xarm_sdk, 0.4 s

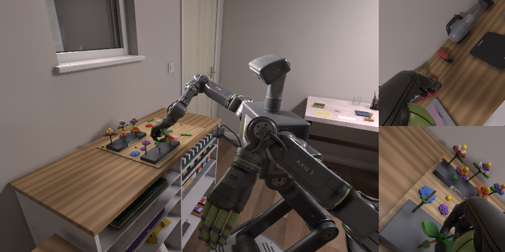R 496 -220 95, 0 -2 -100, 86 -50 1, 3, tips 18 33 106, 18 59 108, 7 44 65, -10 42 58, -22 41 52. L 336 455 236, 0 0 -100, -77 -64 0, 96, tips 15 12 123, 21 -106 124, 4 -106 125, -13 -107 122, -28 -104 102. Base. Camera 449 826 637, -10 -91 -40, -99 10 1
right.set_servo_cartesian([495.9, -219.7, 95.3, 179.2, 1.0, 59.7])
right.set_gripper_position(29)
right.move_thumb(17.8, 33.3, 106.0)
right.move_index(18.2, 58.8, 107.6)
right.move_middle(6.7, 44.5, 64.7)
right.move_ring(-10.5, 41.9, 57.5)
right.move_little(-21.8, 41.5, 52.3)
left.set_servo_cartesian([335.9, 455.4, 235.7, -179.9, 0.1, -50.2])
left.set_gripper_position(850)
left.move_thumb(15.0, 12.0, 123.1)
left.move_index(21.1, -105.6, 124.2)
left.move_middle(4.0, -106.2, 125.3)
left.move_ring(-12.6, -106.9, 121.5)
left.move_little(-28.2, -104.4, 102.2)
base.move(0.0, 0.0, 0.0)

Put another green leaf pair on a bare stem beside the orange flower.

right.set_servo_cartesian([496.6, -220.4, 91.7, 178.2, 2.0, 59.6])
right.set_gripper_position(1)
right.move_thumb(17.4, 34.8, 105.0)
right.move_index(19.2, 53.8, 104.6)
right.move_middle(6.7, 44.6, 64.8)
right.move_ring(-10.6, 42.1, 57.4)
right.move_little(-21.0, 40.6, 53.0)
left.set_servo_cartesian([336.1, 455.3, 235.7, -179.9, 0.1, -50.2])
